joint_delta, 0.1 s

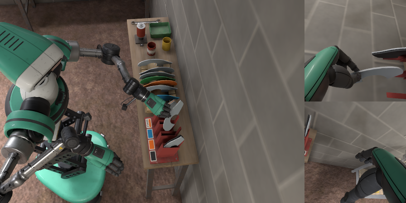R joints 32 108 9 126 99 -84 48, 368 -332 1249, 0 0 -100, 98 -21 0, 96, tips 15 -12 123, 21 106 124, 4 106 125, -13 107 122, -28 104 102. L joints 70 22 -60 101 24 -62 2, 607 -35 1127, 70 14 -70, -47 83 -31, 0, tips 15 -40 124, 16 -55 126, 6 -45 63, -10 -42 56, -22 -41 51. Torso joints 302. Base. Camera 524 -739 2384, 0 52 -85, 100 5 4

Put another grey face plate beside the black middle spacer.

L541470470435605537369500t501491497i502509497m500501500r500500500l501501500 B500500500
